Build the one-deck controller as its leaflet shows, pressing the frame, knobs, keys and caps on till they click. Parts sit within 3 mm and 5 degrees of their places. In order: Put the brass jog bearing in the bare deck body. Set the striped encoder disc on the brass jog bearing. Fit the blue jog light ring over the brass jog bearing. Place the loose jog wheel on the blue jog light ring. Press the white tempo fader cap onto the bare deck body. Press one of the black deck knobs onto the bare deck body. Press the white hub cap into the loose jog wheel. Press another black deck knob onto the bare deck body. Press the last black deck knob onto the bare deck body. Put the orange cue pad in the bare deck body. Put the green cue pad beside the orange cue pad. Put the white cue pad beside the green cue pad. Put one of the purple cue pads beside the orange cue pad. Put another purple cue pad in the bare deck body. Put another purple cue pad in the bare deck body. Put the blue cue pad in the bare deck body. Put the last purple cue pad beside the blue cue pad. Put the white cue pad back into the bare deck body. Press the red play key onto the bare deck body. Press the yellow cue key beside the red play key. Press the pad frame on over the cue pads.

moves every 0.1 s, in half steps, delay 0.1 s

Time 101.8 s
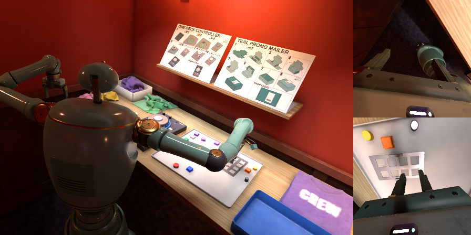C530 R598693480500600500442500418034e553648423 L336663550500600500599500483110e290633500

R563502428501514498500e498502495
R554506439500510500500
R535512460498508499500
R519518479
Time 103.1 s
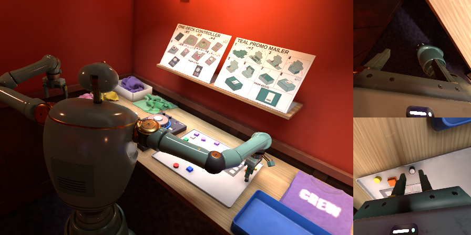C530 R613699461501600500433500426034e552649421 L336663550500600500599500483110e290633501

R500532500
R501528498
R501520498e500514500
R498512499
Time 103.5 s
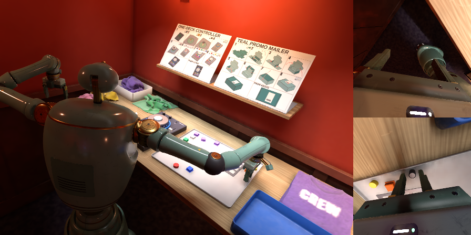C530 R613705461501600500433500426034e552651421 L336663550500600500599500483110e290633501

R498508499
R500504500
hold
R500500500
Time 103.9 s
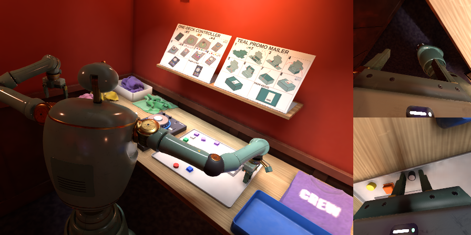C530 R613707461501600500433500426034e552653421 L336663550500600500599500483110e290633500

R500500500500500500466
hold
hold
hold
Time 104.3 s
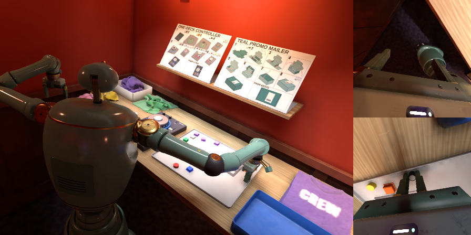C530 R613708461500600500433500426018e552653421 L336663550500600500599500483110e290633500

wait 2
R499494497
R497486501
R489474513
R476466527
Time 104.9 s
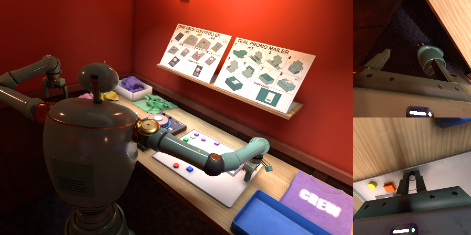C530 R613706461501600500433500426018e552652421 L336663550500600500599500483110e290633500

R458472552
R442482572
R434488581e505506510
R431490583e508508518
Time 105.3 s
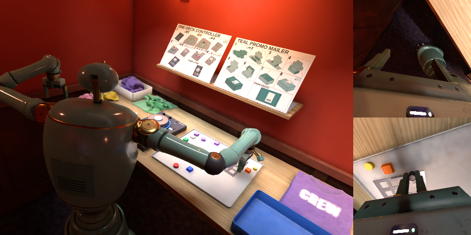C530 R603701474501600500433501426018e552651421 L336663550500600500599500483110e290633500

R430490584e514504529
R432490585
R433488583
R431490583
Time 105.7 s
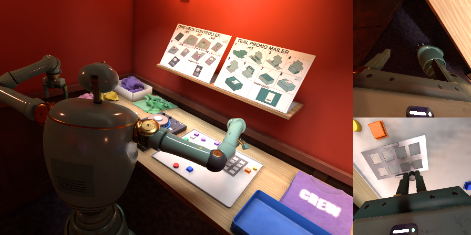C530 R589698491501600500433501426018e555651426 L336663550500600500599500483110e290633501

R431490583
R433490583
R433488583
R433488583
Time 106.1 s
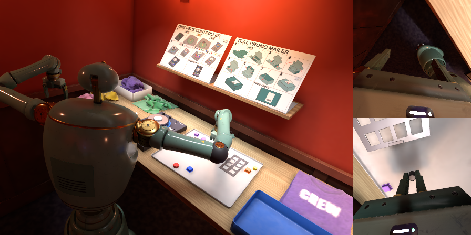C530 R575696509501600500432501426018e558649437 L336663550500600500599500483110e290633501

R433490583
R433490583
R434490581
R434488581
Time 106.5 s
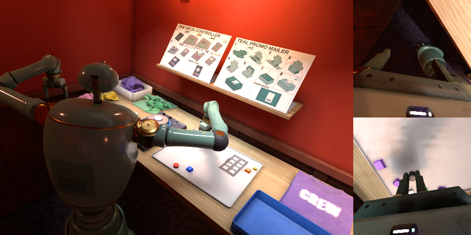C530 R561694527501600500433501426018e561644452 L336663550500600500599500483110e290633501

R433488583e494472588
R435488584
R435488584
R434490581
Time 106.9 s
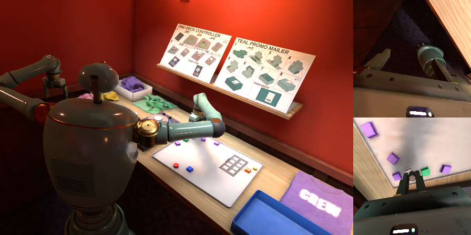C530 R547692545501600500432500426018e559639471 L336663550500600500599500483110e290633501

R436488582
R435488584
R433490583
R436490582
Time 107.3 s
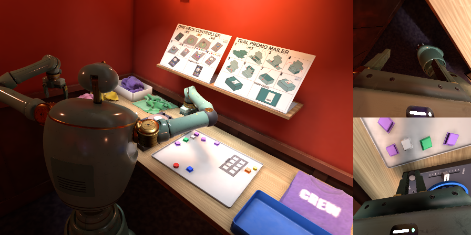C530 R532690562500600500433500426018e553636490 L336663550500600500599500483110e290633501

R443490574
R453494561
R469506540
R483516521
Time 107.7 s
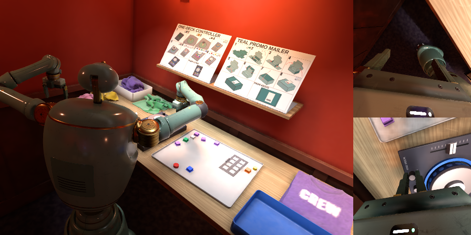C530 R521689577500600500433500426018e542635506 L336663550500600500599500483110e290633501

R494518509
R499512502
R501506498
R501504498
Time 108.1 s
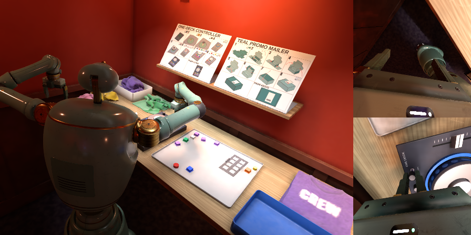C530 R520692579500600501433501426018e540637509 L336663550500600500599500483110e290633501

hold
hold
hold
R501506498
R501514498
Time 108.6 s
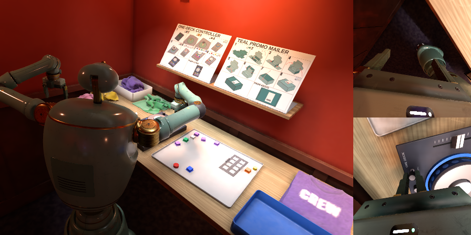C530 R520693579500600501433501426018e540637509 L336663550500600500599500483110e290633501

R501518498
R500516500
R500512500
R500510500
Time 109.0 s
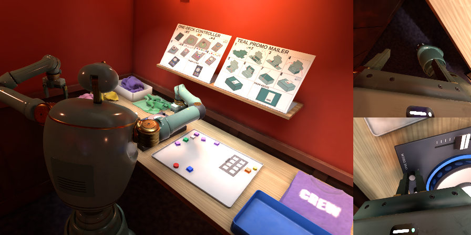C530 R520697579500600501433501426018e541639509 L336663550500600500599500483110e290633501

R501510498
R501508498
R501508498
R500508500
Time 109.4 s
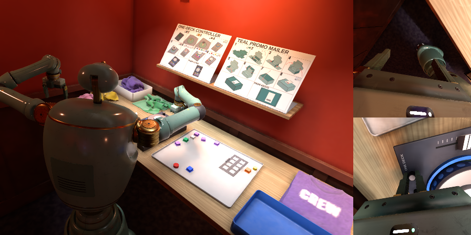C530 R520698579500600501433501426018e541640509 L336663550500600500599500483110e290633501

R500510500
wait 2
R500504500
R500498500
R500496500
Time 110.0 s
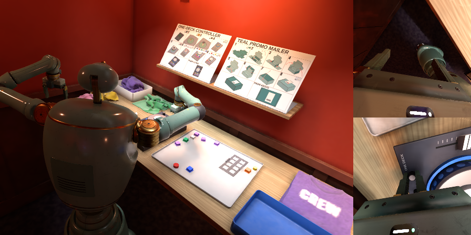C530 R520698579500600501433501426018e541640509 L336663550500600500599500483110e290633501

hold
hold
R500496500500500500514
R500496500500500500509
hold
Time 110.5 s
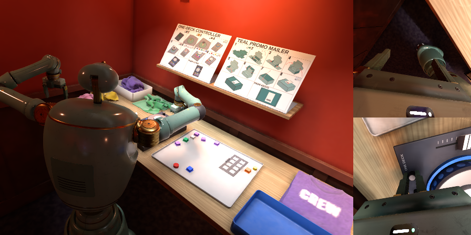C530 R520698579500600501433501426020e541640509 L336663550500600500599500483110e290633501

hold
hold
hold
R504490495500496500507
R508480490500490500500
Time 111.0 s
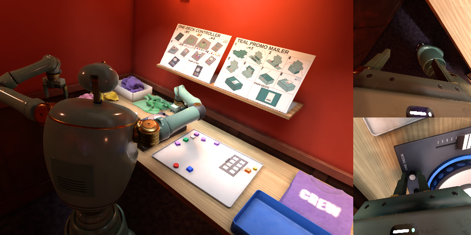C530 R520698579500600501433501426027e541639509 L336663550500600500599500483110e290633501

R522472476500482500500
R536470463500474500500
R553480448500468500500
R563492437499464502500
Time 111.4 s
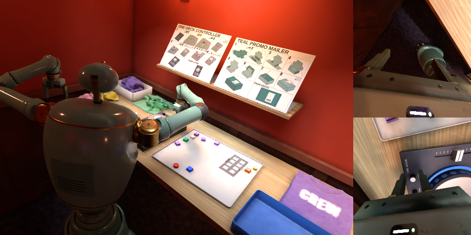C530 R524693574501600501442501418034e544637504 L336663550500600500599500483110e290633501

R568500430497464501500e542492426
R571502429498462499500
R571502429500462500500
R571502429500464500500
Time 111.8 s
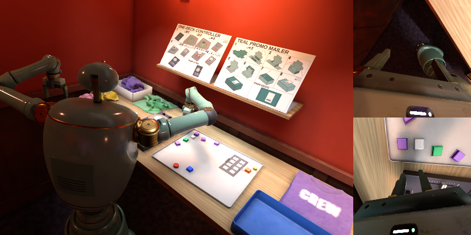C530 R538692561500600501466501406034e553635489 L336663550500600500599500483110e290633500

R573502430500464500500
R574502426498464499500
R575502424498464499500
R575500424498462499500
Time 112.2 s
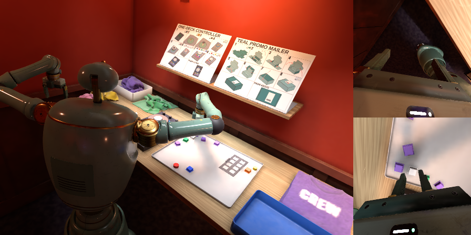C530 R554693545500600501493501400034e559637472 L336663550500600500599500483110e290633500

R577500425500462500500
R579502426500464500500
R579502424498466499500
R579502424498466499500
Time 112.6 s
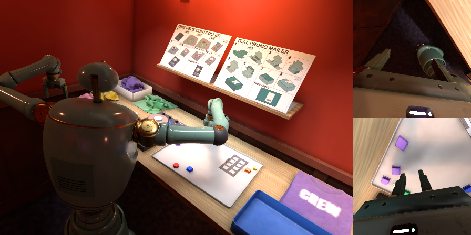C530 R570693529500600501520501402034e561642457 L336663550500600500599500483110e290633500

R577500425500466500500
R579500426501468498500e492524454
R579502424499470497500e494524461
R579502424499470497500e495520470
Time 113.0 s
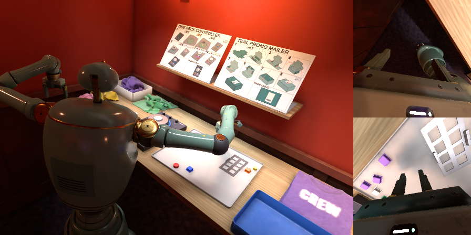C530 R586693513500600501543501410034e560646446 L336663550500600500599500483110e290633500

R579500424498472499500
R579500424500472500500
R579502424501474498500
R579502426499478497500
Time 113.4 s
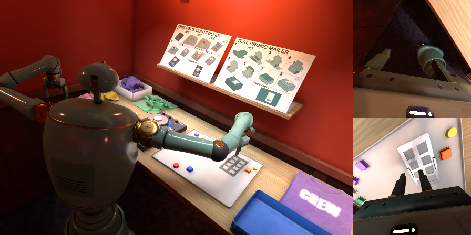C530 R603694497499600500561501421034e559649440 L336663550500600500599500483110e290633501

R571500433499482497500
R560504446499484497500
R540512464499490497500
R523518481499494497500
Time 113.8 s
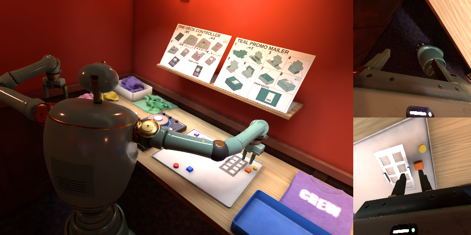C530 R617695483500600500572500431034e559648440 L336663550500600500599500483110e290634501

R509518493
R503516499
hold
R500502500
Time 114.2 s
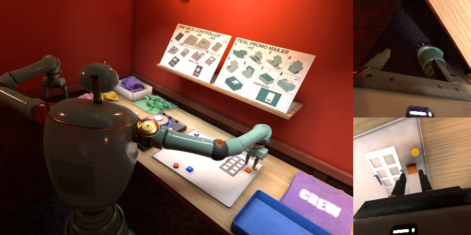C530 R620699480500600500574499433034e559648441 L336663550500600500599500483110e290633501

hold
hold
R500506500
R501514498
R501522498
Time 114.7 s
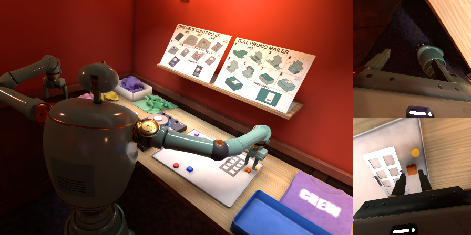C530 R620700480501600500574499433034e559648441 L336663550500600500599500483110e290633501

R500526500
R500524500
R500518500
R500512500
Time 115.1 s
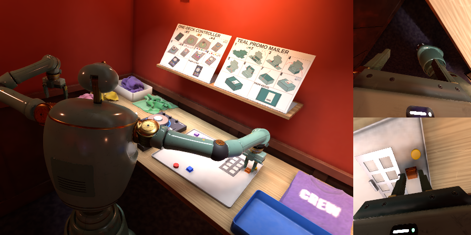C530 R621705480501600500574499433034e559649441 L336663550500600500599500483110e290633501

R500508500
hold
hold
R499498497500500500467
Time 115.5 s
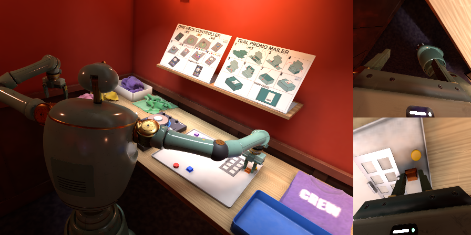C530 R621707480501600500574499433034e559649441 L336663550500600500599500483110e290633501

hold
hold
R500500500
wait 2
R500494500
R497486501500498500500
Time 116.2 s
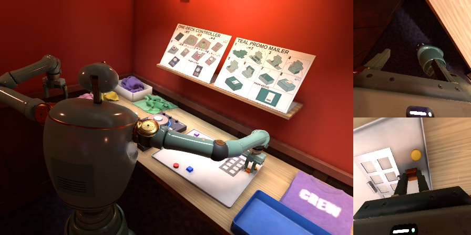C530 R621707480501600500574499433025e559649441 L336663550500600500599500483110e290633501

R485472505500490500500
R465462512500480500500
R435466524500472500500
R408476537499466502500
